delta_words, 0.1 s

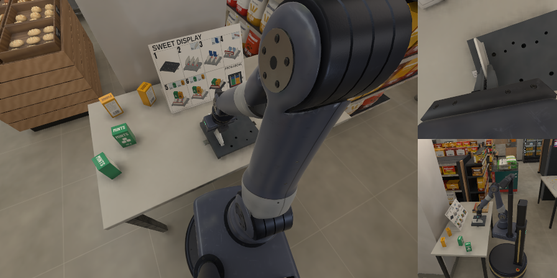R 26 587 412, -13 95 28, 91 0 42, 3. Base. Head -9 58. Camera 1505, 0 85 52, 100 0 0

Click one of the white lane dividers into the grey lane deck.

R right 1 down 4 close 3 B500500500 E499500
